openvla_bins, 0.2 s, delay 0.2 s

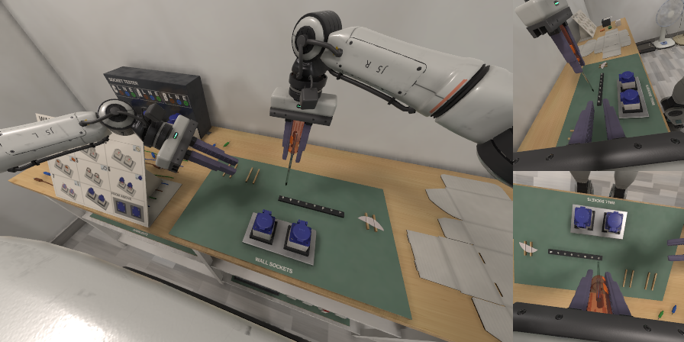R 97 -43 468, 0 68 74, -95 -23 22, 25. L -67 -13 461, 83 37 41, -12 84 -52, 20. Base. Camera 545, 0 -68 -74

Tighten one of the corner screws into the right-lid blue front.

128 142 143 128 127 127 0 128 128 128 128 128 128 40 128 128 128
